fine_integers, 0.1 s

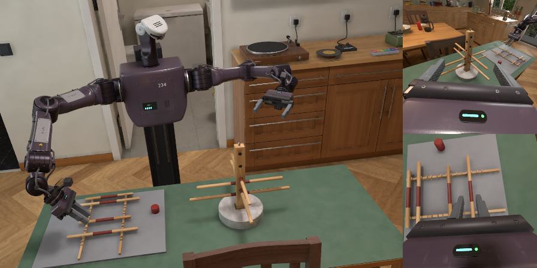R 601 -327 864, 6 61 -79, 99 -11 -1, 26. L 430 427 1080, 70 -68 -23, -69 -72 0, 110. Base. Camera 1688 -64 1732, -87 14 -48, 20 98 -7
60135,-32735,86448,-19549,-17444,-6641,2628,43006,42721,108031,19981,-8029,15806,11000,0,0,0

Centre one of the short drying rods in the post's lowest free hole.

60354,-34207,84884,-19434,-17655,-6512,2628,42997,42729,108029,19972,-8029,15808,11000,1,1,2
